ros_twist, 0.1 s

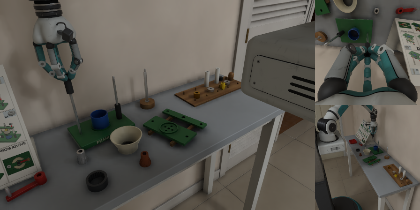R 612 363 1074, 0 0 -100, 74 67 0, 14, tips 0 -16 146, 14 -5 146, 9 12 146, -9 12 146, -14 -4 146. Base. Camera -6 458 1288, 74 -46 -49, -55 -83 -4

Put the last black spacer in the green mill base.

twist: {linear: {x: -0.001, y: -0.002, z: -0.027}, angular: {x: 0.00, y: 0.00, z: 0.00}}
gripper: {position: 0.000}
thumb: {thumb_x: 0.000, thumb_y: 0.000, thumb_z: 0.000}
index: {index_x: 0.000, index_y: 0.000, index_z: 0.000}
middle: {middle_x: 0.000, middle_y: 0.000, middle_z: 0.000}
ring: {ring_x: 0.000, ring_y: 0.000, ring_z: 0.000}
little: {little_x: 0.000, little_y: 0.000, little_z: 0.000}
cmd_vel: {linear: {x: 0.000, y: 0.000}, angular: {z: 0.00}}
